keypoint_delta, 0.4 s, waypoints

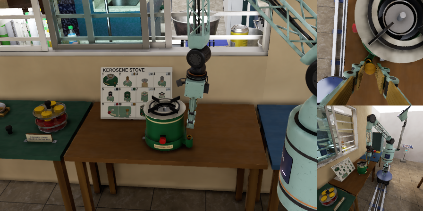R 111 887 1382, -10 99 4, 20 -2 98, 33. Base. Camera 1041, -2 50 87, 100 5 0

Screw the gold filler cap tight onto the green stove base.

R497535496489498504493500494 B500500500
